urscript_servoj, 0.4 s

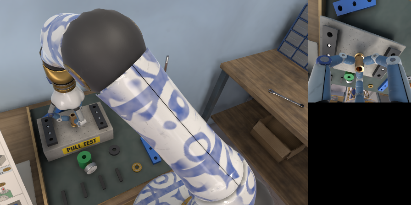R joints -45 43 -31 93 26 52 106, 523 198 877, 0 0 -100, -20 -98 0, 22, tips 0 -20 131, 16 9 132, -17 9 133. Torso joints 517. Base. Camera 42 229 1453, 56 -40 -73, -47 -88 11
servoj([-0.7807, 0.7424, -0.5352, 1.6253, 0.4500, 0.9033, 1.8507])
rq_move(215)
set_thumb([0.000, -0.020, 0.131])
set_index([0.016, 0.009, 0.132])
set_middle([-0.017, 0.009, 0.133])
set_torso([0.517])
set_base([0.000, 0.000, 0.0000])

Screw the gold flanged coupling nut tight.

servoj([-0.6336, 0.6985, -0.3235, 1.6246, 0.2695, 0.8679, 1.1068])
rq_move(207)
set_thumb([0.000, -0.022, 0.132])
set_index([0.018, 0.010, 0.132])
set_middle([-0.018, 0.011, 0.132])
